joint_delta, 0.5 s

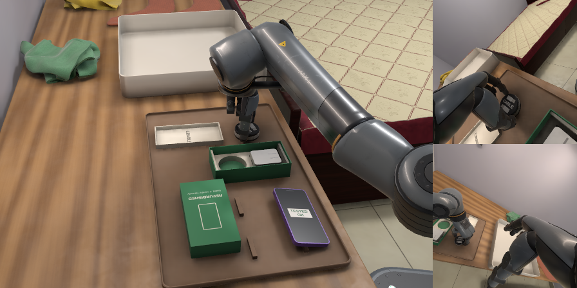R joints 76 69 -29 107 -104 103 -132, 503 -148 320, 0 0 -100, 100 0 0, 96, tips 17 -13 122, 29 106 123, 6 107 125, -18 107 121. L joints 59 34 -48 89 87 -72 -35, 583 -24 28, 0 0 -100, 0 100 0, 31, tips 17 -14 123, 26 -79 125, 6 -44 75, -13 -40 67. Torso joints 534. Base. Camera 554 759 547, 9 -80 -59, -99 -12 1

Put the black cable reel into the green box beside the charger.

L497500499502498502500480t501489499i499511499m500500497r500500497 B500500500
